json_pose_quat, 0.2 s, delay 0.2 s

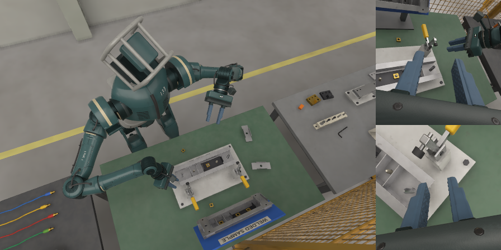R 452 -117 994, 43 30 -85, 58 -81 0, 25. L 374 154 1214, 53 -70 -48, -67 -69 27, 38. Base. Camera 655 -239 2067, -34 30 -89, 61 79 3
{"right": {"position": [0.452, -0.117, 0.994], "rotation": [0.082, -0.916, -0.296, -0.259], "gripper": 0.025}, "left": {"position": [0.374, 0.154, 1.214], "rotation": [0.295, 0.821, -0.259, 0.414], "gripper": 0.038}, "base": [0.000, 0.000, 0.000]}

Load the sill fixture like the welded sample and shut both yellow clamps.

{"right": {"position": [0.487, -0.211, 1.003], "rotation": [0.040, -0.955, -0.167, -0.242]}, "left": {"position": [0.384, 0.095, 1.130], "rotation": [0.238, 0.835, -0.360, 0.342]}}
